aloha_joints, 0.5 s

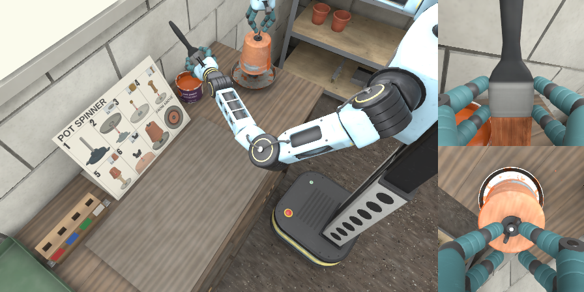R joints 88 7 -78 50 81 -98 -7, 591 -61 263, 0 0 -100, 66 75 0, 15, tips 19 -16 131, 19 16 131, -19 16 131, -19 -16 131. L joints 38 34 -45 77 -138 11 -59, 709 164 194, 88 -42 -23, -31 -86 41, 44, tips 19 30 131, 19 -30 131, -19 -30 130, -19 31 131. Torso joints 802. Base. Camera 83 757 935, 35 -40 -85, -76 -65 -1
[0.659, 0.599, -0.791, 1.350, -2.401, 0.195, -1.030, 0.40, 0.019, 0.030, 0.131, 0.019, -0.030, 0.131, -0.019, -0.030, 0.130, -0.019, 0.031, 0.131, 1.540, 0.129, -1.362, 0.879, 1.413, -1.707, -0.115, 0.14, 0.019, -0.016, 0.131, 0.019, 0.016, 0.131, -0.019, 0.016, 0.131, -0.019, -0.016, 0.131, 0.802, 0.000, 0.000, 0.000]

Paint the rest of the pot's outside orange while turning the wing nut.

[0.935, 0.586, -1.080, 1.106, -2.377, 0.107, -1.232, 0.26, 0.019, 0.007, 0.124, 0.019, 0.007, 0.114, -0.019, 0.006, 0.116, -0.019, -0.006, 0.116, 1.544, 0.137, -1.369, 0.894, 1.422, -1.701, 0.407, 0.14, 0.019, -0.016, 0.131, 0.019, 0.016, 0.131, -0.019, 0.016, 0.131, -0.019, -0.017, 0.132, 0.801, 0.000, 0.000, 0.000]
